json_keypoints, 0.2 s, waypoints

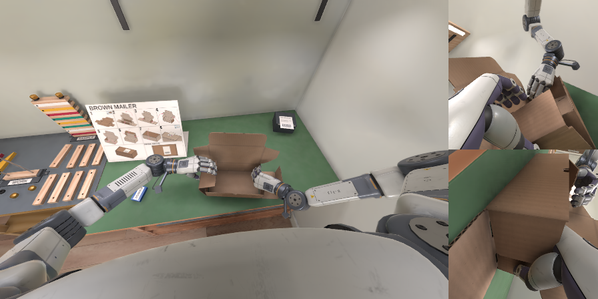R 421 -226 47, 85 -15 -51, 18 98 1, 0, tips 16 40 124, 21 51 126, 4 51 125, -12 51 121, -28 49 109. L 422 14 103, -10 -71 -70, 10 69 -71, 83, tips 15 13 123, 21 -84 125, 4 -85 125, -12 -86 122, -27 -85 110. Base. Head -9 54. Camera 121 -10 705, 58 -9 -81, -15 -99 0
{"right": {"points": [318.8, -208.2, 107.2, 418.9, -236.3, 46.5, 422.5, -216.6, 46.6], "thumb": [15.8, 39.5, 123.5], "index": [21.3, 50.7, 125.8], "middle": [4.5, 51.0, 124.7], "ring": [-12.2, 51.3, 121.0], "little": [-27.5, 48.7, 109.3]}, "left": {"points": [433.2, 98.8, 186.6, 426.8, 49.5, 65.9, 416.6, -21.6, 139.1], "thumb": [14.9, 13.4, 122.6], "index": [21.2, -83.5, 125.4], "middle": [4.0, -84.7, 125.5], "ring": [-12.2, -85.9, 121.9], "little": [-27.0, -85.1, 109.6]}, "base": [0.0, 0.0, 0.000], "head": [-0.150, 0.950]}

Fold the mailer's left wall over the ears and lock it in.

{"right": {"points": [318.6, -209.2, 100.5, 418.0, -236.6, 38.3, 421.4, -216.9, 38.3], "thumb": [24.3, 78.6, 99.5], "index": [16.8, 17.8, 105.8], "middle": [4.8, 44.2, 121.6], "ring": [-12.0, 49.9, 120.5], "little": [-27.4, 48.6, 109.3]}, "left": {"points": [433.2, 98.9, 183.5, 426.3, 47.6, 64.8, 416.8, -19.8, 134.5], "thumb": [14.9, 8.4, 124.6], "index": [21.3, -81.6, 125.6], "middle": [4.0, -84.7, 124.5], "ring": [-12.2, -78.9, 121.9], "little": [-27.0, -81.1, 109.6]}, "base": [-0.1, -0.3, 0.001], "head": [-0.149, 0.948]}
